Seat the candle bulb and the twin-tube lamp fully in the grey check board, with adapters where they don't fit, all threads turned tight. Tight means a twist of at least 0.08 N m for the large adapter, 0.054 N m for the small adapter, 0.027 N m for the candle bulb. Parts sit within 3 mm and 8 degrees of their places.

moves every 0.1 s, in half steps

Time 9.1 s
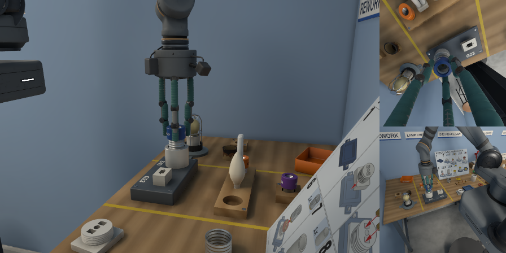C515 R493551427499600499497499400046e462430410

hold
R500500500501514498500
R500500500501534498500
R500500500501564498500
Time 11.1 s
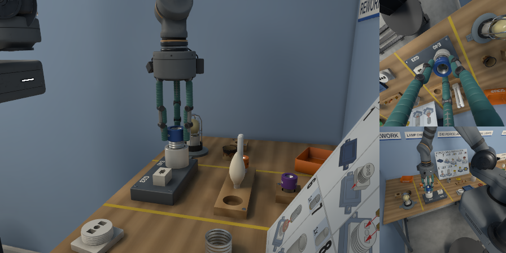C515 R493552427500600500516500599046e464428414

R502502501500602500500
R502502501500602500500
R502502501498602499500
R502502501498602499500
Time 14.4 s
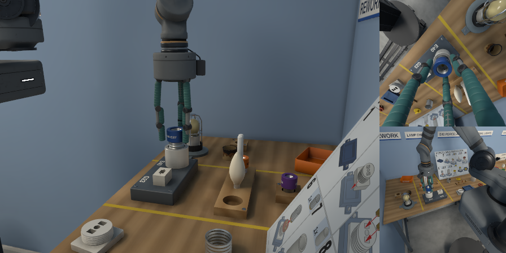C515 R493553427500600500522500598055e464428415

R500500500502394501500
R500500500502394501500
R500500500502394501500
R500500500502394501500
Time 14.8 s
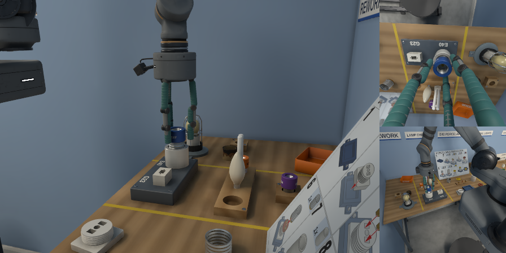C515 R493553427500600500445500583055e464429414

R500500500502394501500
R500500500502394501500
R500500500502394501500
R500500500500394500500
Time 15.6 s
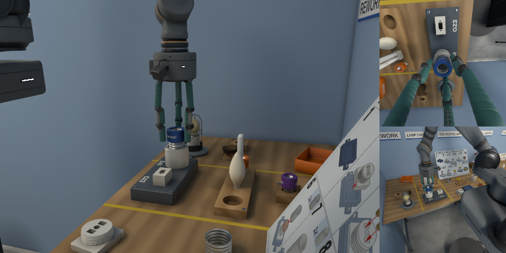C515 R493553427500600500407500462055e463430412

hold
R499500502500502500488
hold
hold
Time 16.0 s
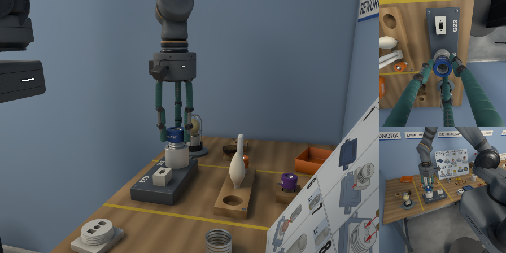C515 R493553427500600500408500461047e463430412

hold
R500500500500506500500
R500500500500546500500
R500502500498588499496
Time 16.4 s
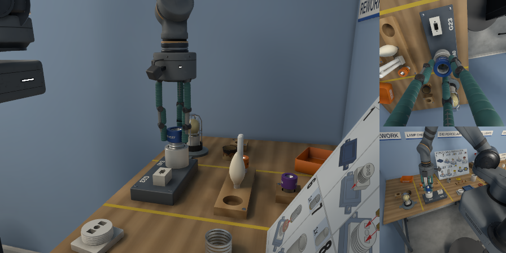C515 R493553427500600500401500484046e463430412

R500502500498608499500
R500502500498610499500
R500502500498610499500
R500502500498610499500
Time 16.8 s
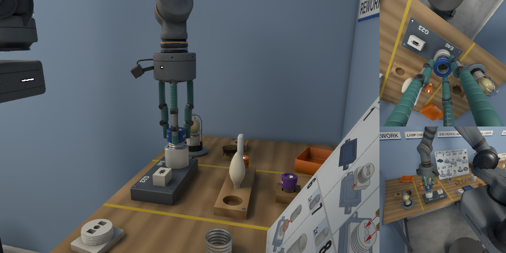C515 R493553427500600500422500563046e464429413

R502502501497610501500
R502502501497610501500
R502502501498610499500
R502502501498610499500
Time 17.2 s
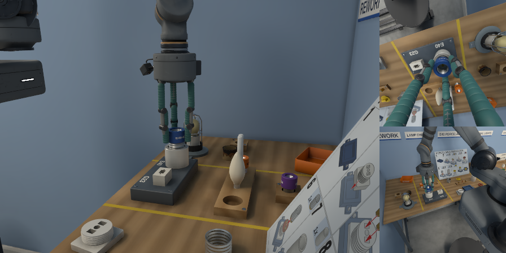C515 R493553427500600500494500600046e465429414

R502500501498610499500
R502500501498610499500
R502500501498610499500
R502500501498610499500
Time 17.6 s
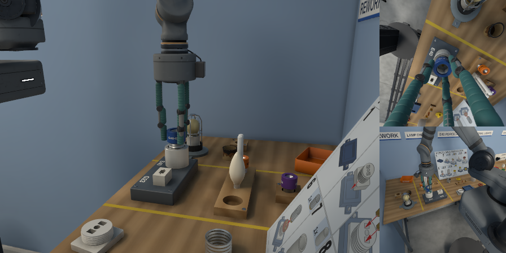C515 R493553427500600500562500578046e465429416

R502500501498610499500
R502500501498610499500
R502500501497610501500
R502500501497610501500
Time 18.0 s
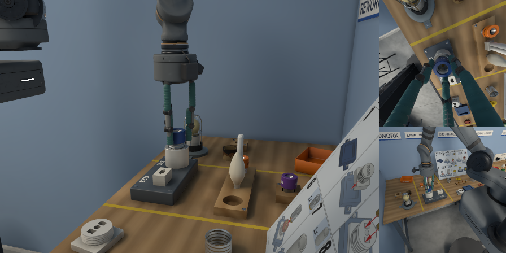C515 R493554427500600500600500496046e466428417

R502500501498610499500
R502500501498610499500
R502500501497610501500
R502500501497604501500
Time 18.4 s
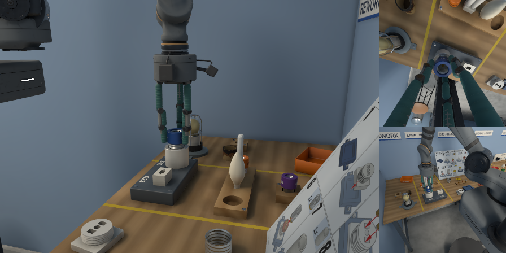C515 R493554427500600501564500423046e466428419

R500500500497564501500
R500500500498522499500
hold
hold
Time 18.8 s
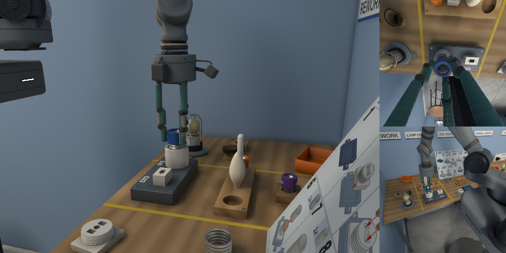C515 R493554427500600500548500413046e466428419

R500500500500500500510
R500500500500500500509
hold
hold
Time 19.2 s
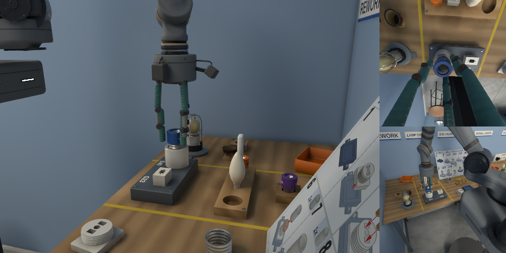C515 R493554427500600500548500412055e466428419

R499500502500492500500
R500500500500454500500
R500500500500412500500
R501500498500394500500
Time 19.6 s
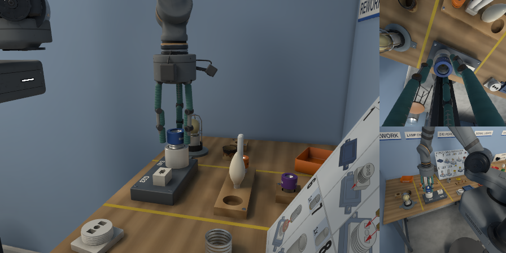C515 R493554427500600500581500442055e466428419

R500500500502390501500
R500500500502390501500
R500500500502390501500
R500500500502390501500
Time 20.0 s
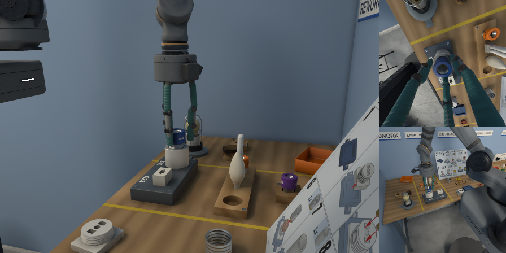C515 R493554427500600500598500522055e466428418

R500500500502390501500
R500500500502390501500
R500500500502390501500
R501500498503392499500
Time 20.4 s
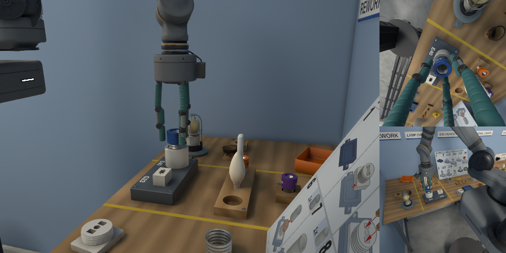C515 R493554427500600500550500587055e466429416

R500500500503392499500
R500500500502390501500
R500500500502390501500
R500500500502390501500
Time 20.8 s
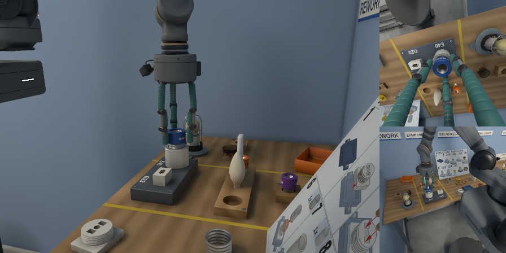C515 R493554427500600500469500595055e465429415

R498500499500390500500
R500500500500390500500
R500500500502390501500
R500500500502392501500
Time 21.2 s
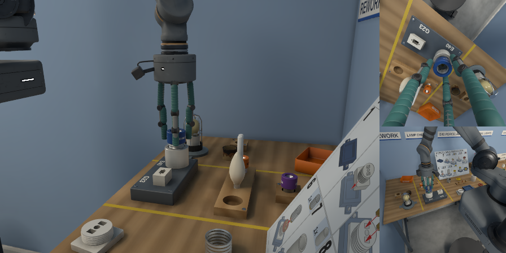C515 R493554427500600500414500550055e464430414

R500500500502392501500
R500500500502390501500
R500500500502398501500
R500500500500436500500
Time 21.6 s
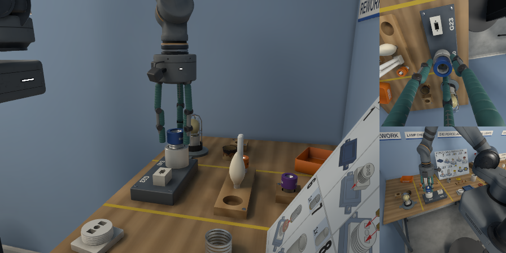C515 R493554427500600500406500467055e464431412

hold
hold
R500500500500500500488
hold
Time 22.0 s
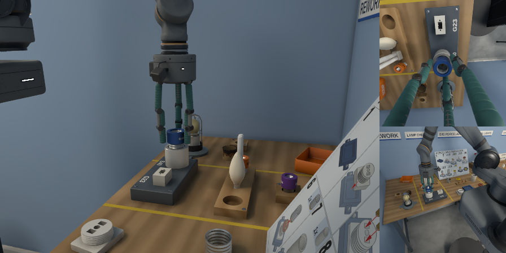C515 R493554427500600500407500463054e464431413

hold
hold
hold
hold
R500500500500508500496
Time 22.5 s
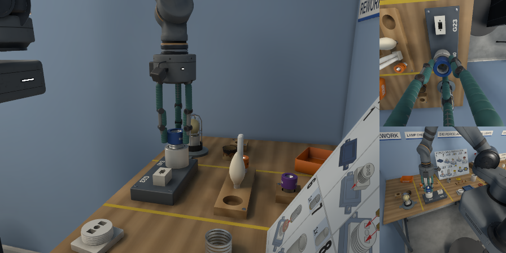C515 R493554427500600500407500463046e464431412

R500500500500548500500
R500502500500588500500
R500502500498606499500
R500502500498610499500
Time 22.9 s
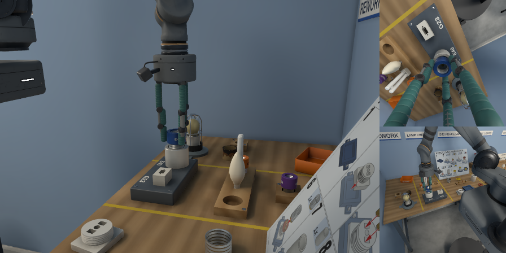C515 R493554427500600500402500517046e464430413

R500502500498610499500
R500502500497610501500
R500502500497610501500
R500502500498610499500
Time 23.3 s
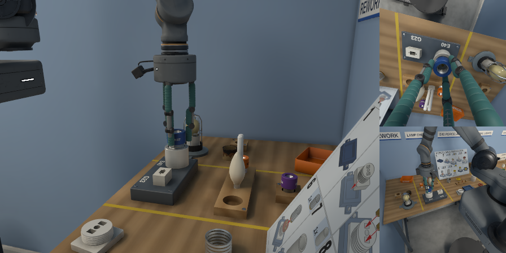C515 R493554427500600500447500585046e465430414

R500502500498610499500
R500502500498610499500
R500502500498610499500
R500502500497610501500
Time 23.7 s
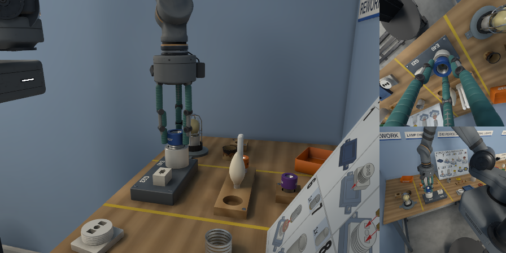C515 R493554427500600500527500596046e466429415

R500502500497610501500
R500500500498610499500
R500500500498610499500
R500500500498610499500
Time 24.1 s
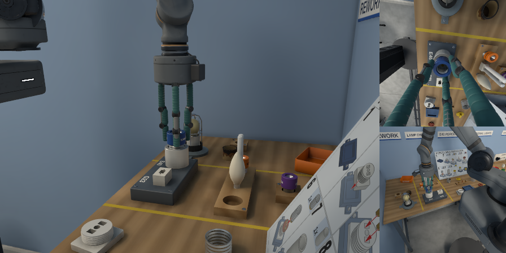C515 R493555427500600500590500544046e466429417

R500500500498610499500
R502500501497610501500
R501500503497610501500
R501500503497610501500
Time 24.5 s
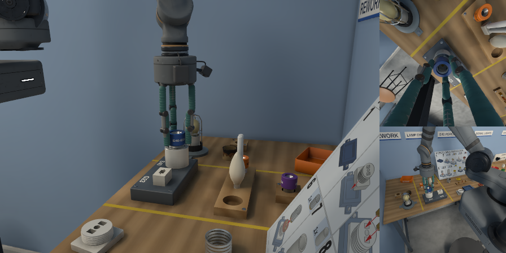C515 R493555427500600501593500463046e467429418

R501500503497610501500
R501500503497604501500
R501500503498564499500
R502500501498522499500
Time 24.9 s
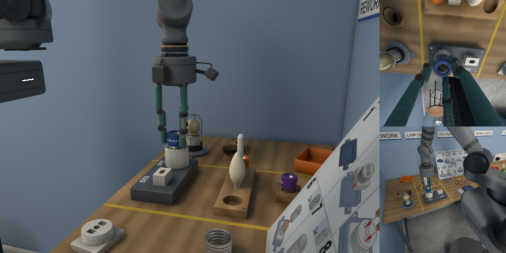C515 R493555427500600500548500412046e467428420

hold
hold
R501500503500498500510
R501500503500498500509
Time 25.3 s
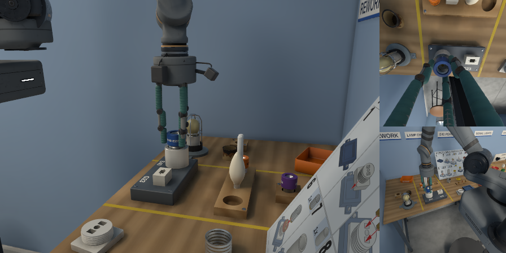C515 R493555427500600500546500411046e467429420

hold
R500500500
R501500498500494500500e501502494
R501500498500456500500e501502491
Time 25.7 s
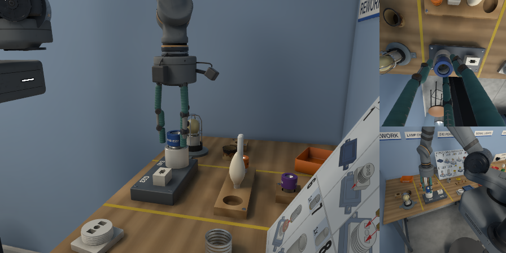C515 R493555427500600500548500413055e467429420

R498500499500414500500
R498500499502396501500
R500500500502392501500
R500500500502392501500
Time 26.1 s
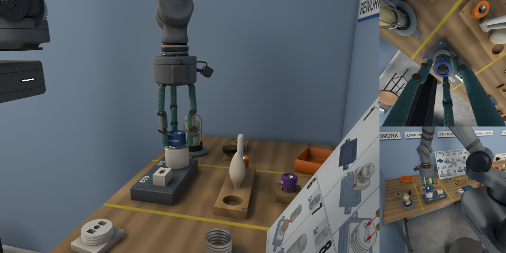C515 R493555427500600500597500476055e467429418

R500500500502394501500
R500500500502394501500
R500500500502392501500
R500500500502392501500
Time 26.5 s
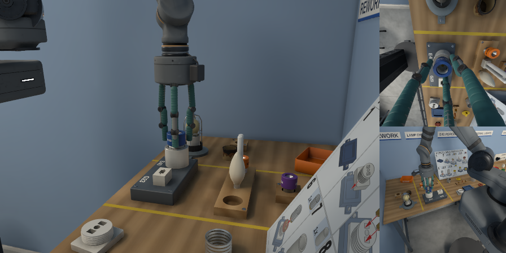C515 R493555427500600500584500554055e466429417

R500500500503394499500
R500500500503394499500
R498500499502394501500
R500500500502392501500
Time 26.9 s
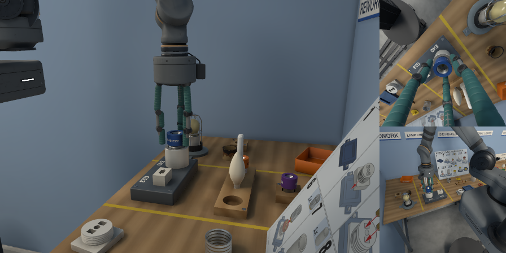C515 R493555427500600500519500598055e466430415

R502500501502392501500
R500500500500394500500
R500500500500394500500
R500500500502392501500
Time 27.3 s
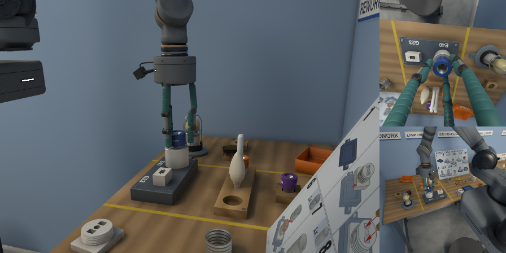C515 R493555427500600500450501587055e465430415

R501500498502392501500
R500500500502394501500
R500500500502394501500
R500500500502392501500
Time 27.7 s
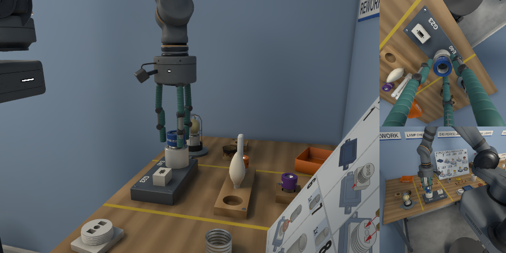C515 R493555427500600500401500513055e465431413

R500500500500400500500
R498500499500438500500
R500500500500478500500
R500500500
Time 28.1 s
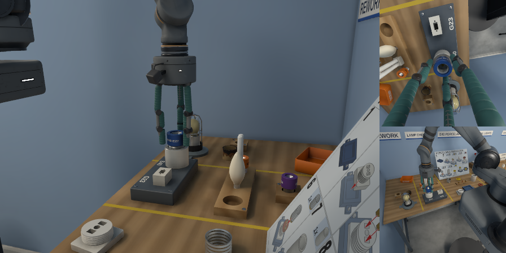C515 R493555427500600500403500475055e464431413

R500500500500502500488
hold
hold
hold
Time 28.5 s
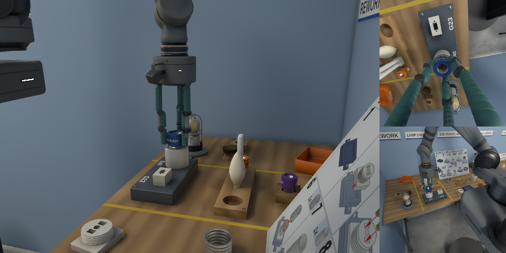C515 R493555427500600500403500476046e464431413

R500500500500506500500
R500500500500544500500
R500502500500586500496
R500502500500604500500
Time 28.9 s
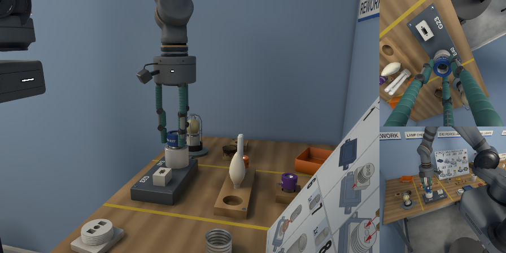C515 R493555427500600500402500518046e465431413

R502502501498606499500
R502502501497606501500
R502502501498604499500
R500502500498606499500
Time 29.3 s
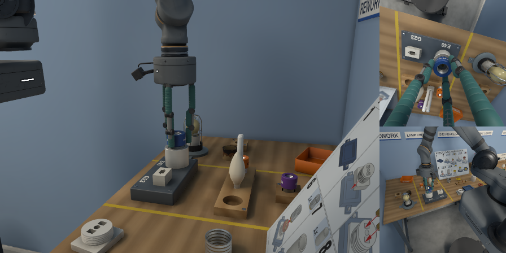C515 R493555427500600500445500583046e465431414

R502502501498606499500
R502502501498606499500
R502502501498606499500
R500502500498606499500
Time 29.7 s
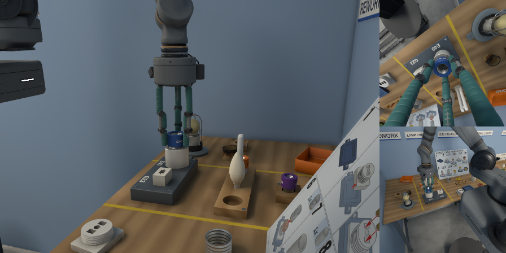C515 R493555427500600500522500598046e466430415

R500502500498606499500
R500502500497606501500
R500502500497606501500
R500502500498606499500
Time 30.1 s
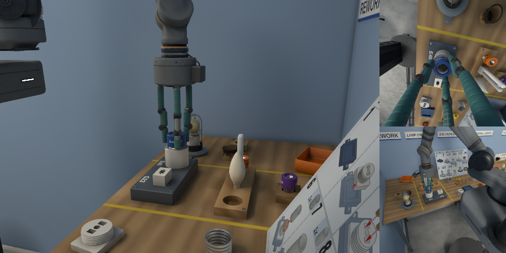C515 R493556427500600500586500552046e467430417

R500502500498606499500
R500502500497606501500
R500502500497604501500
R500502500497594501500
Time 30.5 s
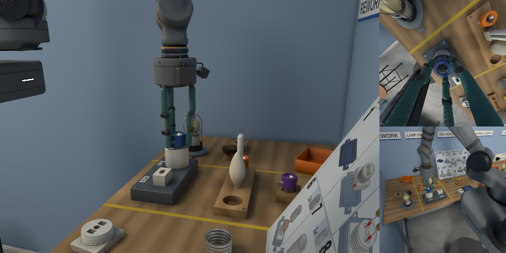C515 R493556427500600501597500476046e467429418

R500502500497582501500
R500500500497562501500
R500500500498542499500
R500500500498522499500
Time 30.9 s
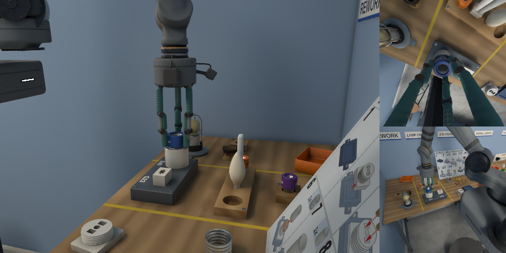C515 R493556427500600500579500439046e467429419

R500500500500508500500
hold
hold
R500500500500502500510
R500500500500502500509
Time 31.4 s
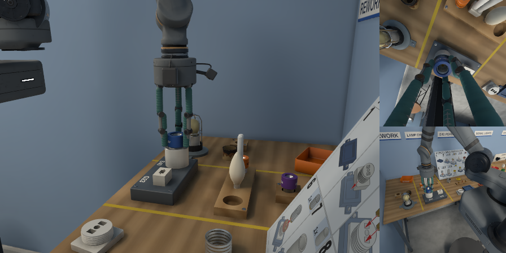C515 R493556427500600500579500438046e467429419

hold
hold
hold
hold
R500482500500484500500
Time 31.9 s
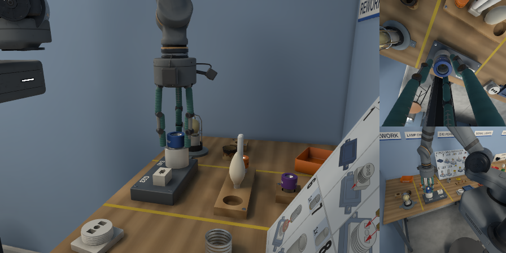C515 R493556427500600500578500438055e467429419

R502464501500468500492
R507452500500452500500
R517448498500438500500
R541450496502424501500
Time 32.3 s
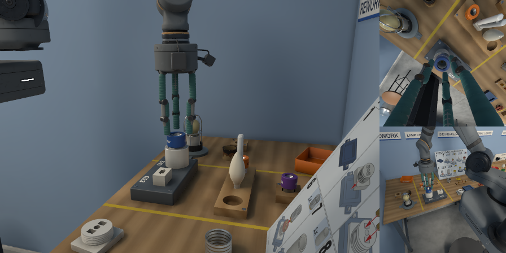C515 R494548427501600500592499462047e462424416

R556462491502414501500
R566474490502410501500
R569480489502408501500
R571484490502406501500
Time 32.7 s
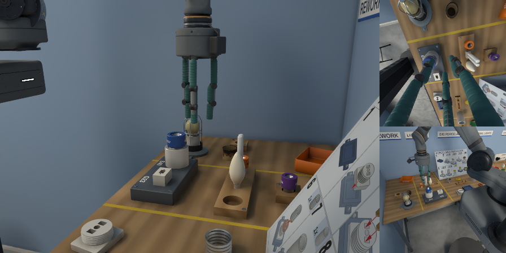C515 R508540424500600500594500534047e466427412

R572490491501406498500
R575502490501410498500
R575514490503416499500
R567538488503432499500
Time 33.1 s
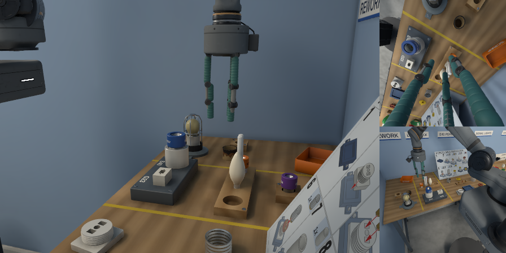C515 R524540422499600500552501585047e475437410

R556560491502452497500
R537576496502474497500
R523580500
R512566500499500497500
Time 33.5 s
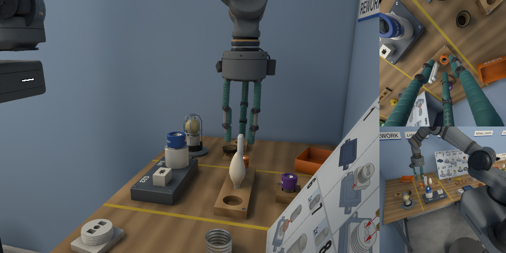C515 R532553421499600500531500595047e483451410

R504544500
R502520501
R500506500
hold
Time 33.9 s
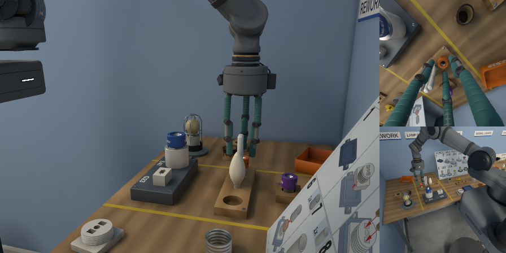C515 R533561421500600500532500595047e485455411

hold
R501510498
R502522497
R502534497
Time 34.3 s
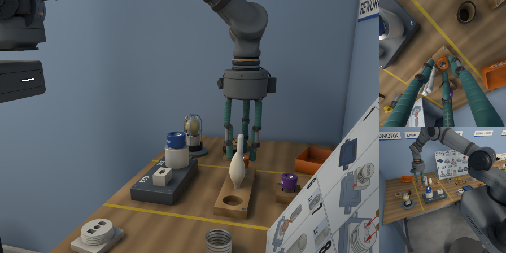C515 R533563420500600500532500595047e485456411

R504538498
R503532499
R500522500
hold
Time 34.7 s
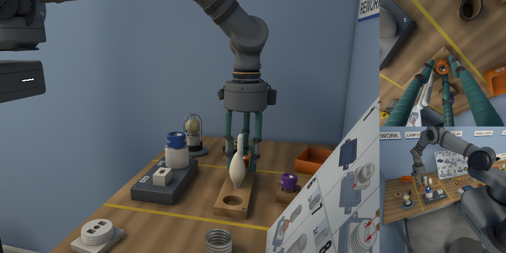C515 R533570420500600500532500595047e487461411

R500502500
hold
R500500500500500500483
hold
hold
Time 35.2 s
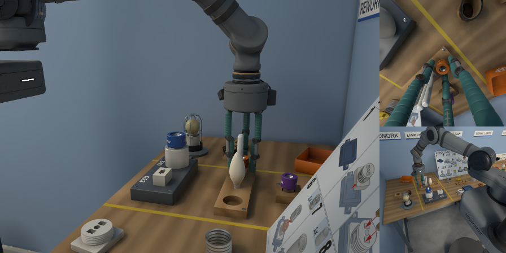C515 R534570420500600500532500595041e487461411

hold
hold
hold
R500500500500500500497
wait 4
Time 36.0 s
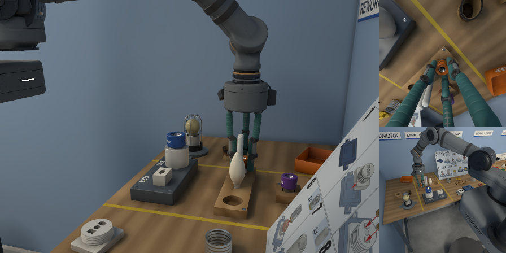C515 R534570420500600500532500595032e487461411

R500480500
R497458501500494500500
R490444501500468500500
R480442502500438500500
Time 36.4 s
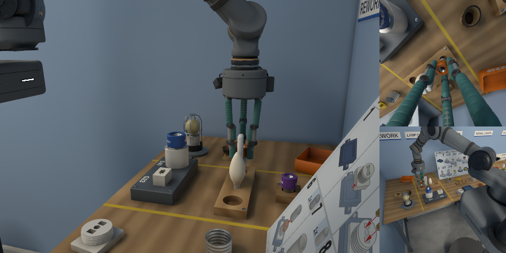C515 R532561420501600500516500599032e485455411

R469450505502416501500
R462460506502406501500
R459466506502402501500
R459470506499400502500
